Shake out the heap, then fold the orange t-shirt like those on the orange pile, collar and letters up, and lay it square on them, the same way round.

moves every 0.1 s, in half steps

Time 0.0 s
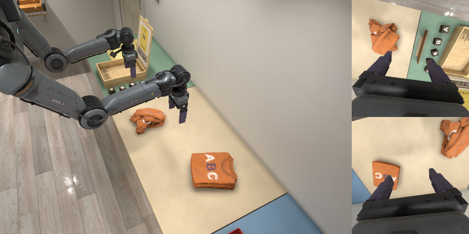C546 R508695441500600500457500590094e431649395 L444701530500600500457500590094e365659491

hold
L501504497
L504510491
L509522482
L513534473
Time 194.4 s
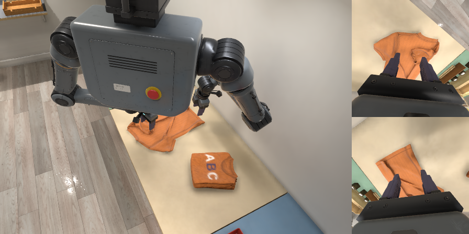C546 R540730485494598519528520406054e585667411 L472730456494598517430484569054e387673448

hold
hold
hold
hold
hold
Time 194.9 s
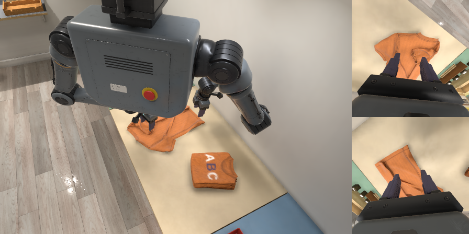C546 R540730484494598519527520406054e584667409 L472730456494598517431484571054e386673449

hold
hold
R500506500e500506500 L500506500e500506500
R500522500e500522500 L500522500e500522500
R500538500e500536500 L500536500e500536500
R499544498e500542500 L500542500e500542500
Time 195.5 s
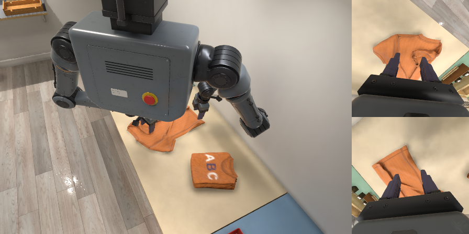C546 R540736484494598519527520406054e584672409 L472736456494598517431484571054e386677449

R500540500e500542500 L500540500e500542500
R500530500e501534502 L500530500e499534503
R500514500e501518502 L500514500e499516503
hold
hold
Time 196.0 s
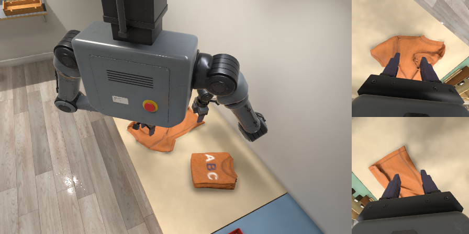C546 R540741484494598519527520406054e584679409 L472741456494598517431484571054e386684450

hold
hold
R501500502 L497502506
R502500504500498500500e510492511 L492502515500500500496
R502500508497496499500e513488520 L487500527497500499500
R506500511497496499500e511486526 L482500539495498498491
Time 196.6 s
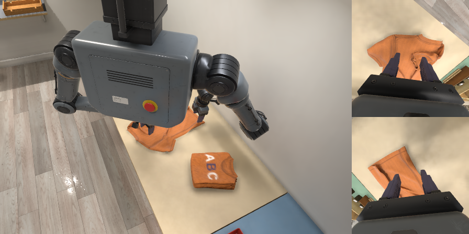C546 R541741484494598518528519406054e586677411 L470741459494599516431485571054e385684446

R505500513497494499500e509488527 L476502544495500498500
R506502512495494498500e508488528 L473502548496500497486
R506502512495492498500e506488529 L473502548496498497500
R506504512495492498500e507488526 L472504546496498500495
R508504511496494497500e506488524 L477504542496500500500
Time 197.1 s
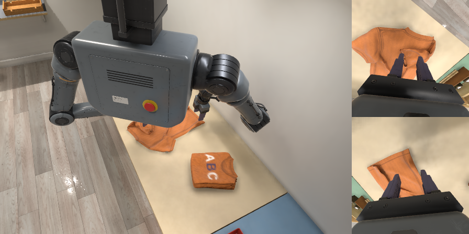C546 R542742488495599514534515407054e588674418 L463742472496599510430490571035e385686430

R509502513496494497500e506488524 L477504539496500497495
R508504511495492498500e506488524 L476506535496498497500
R507506510495492498500e505488522 L478508532496498500496
R506506511497494499500e504488521 L481508528496500500500
R506504511497494499500e504488521 L482508525496500497495
